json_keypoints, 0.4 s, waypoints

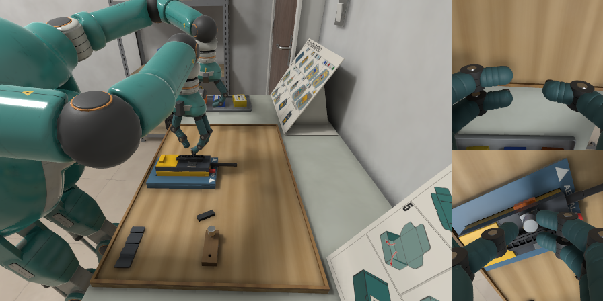R 436 39 96, 0 0 -100, 94 -34 0, 16, tips 0 -17 146, 12 16 146, -12 16 147. L 461 258 115, 0 0 -100, -100 0 0, 25, tips 0 21 129, 12 -20 131, -12 -20 130. Base. Camera 553 -517 430, -4 84 -54, 100 4 -2
{"right": {"points": [436.4, 38.9, 216.1, 419.2, 45.1, 96.1, 453.3, 32.9, 96.1], "thumb": [0.0, -17.4, 145.6], "index": [11.5, 15.9, 146.4], "middle": [-11.5, 15.9, 146.6]}, "left": {"points": [461.6, 257.8, 235.1, 439.1, 258.0, 115.1, 483.8, 258.1, 115.1], "thumb": [0.0, 21.5, 129.0], "index": [11.5, -20.3, 130.5], "middle": [-11.5, -20.4, 130.4]}, "base": [0.0, 0.0, 0.000]}

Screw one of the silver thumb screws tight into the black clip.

{"right": {"points": [436.3, 36.8, 216.2, 420.6, 27.3, 96.2, 452.0, 46.4, 96.2], "thumb": [0.0, -17.8, 145.5], "index": [11.5, 16.3, 146.4], "middle": [-11.5, 16.6, 146.8]}, "left": {"points": [461.6, 257.7, 235.3, 438.9, 258.0, 115.3, 484.0, 258.0, 115.2], "thumb": [0.0, 21.4, 129.2], "index": [11.5, -20.7, 130.5], "middle": [-11.5, -20.8, 130.4]}}
